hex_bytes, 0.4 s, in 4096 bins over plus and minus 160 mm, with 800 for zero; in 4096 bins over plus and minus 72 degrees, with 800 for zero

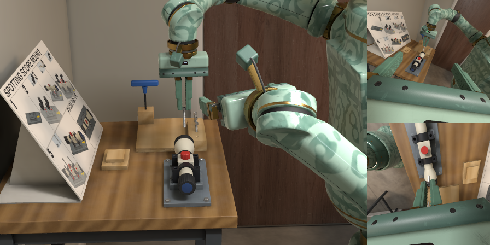R -6 491 1342, 1 100 1, -100 1 -7, 9. L 87 339 959, -22 18 96, 96 -10 24, 110. Base. Camera 666, -1 37 93, 100 1 0

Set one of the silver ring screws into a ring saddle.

B8790B9848017FF839FFF800800800800800800000800800800
